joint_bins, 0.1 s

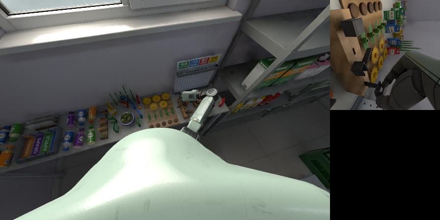R joints 43 28 71 60 -98 -148, 642 -240 936, 76 10 -64, -13 99 0, 8, tips 19 37 148, 21 75 150, 8 53 82, -13 48 73. Torso joints 716. Base. Camera 96 -10 1679, 50 -7 -87, -14 -99 0

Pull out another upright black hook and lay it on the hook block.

128 129 136 129 124 135 0 128 128 128 128 128 128 128 128 128 128 128 128 128 128 128 128
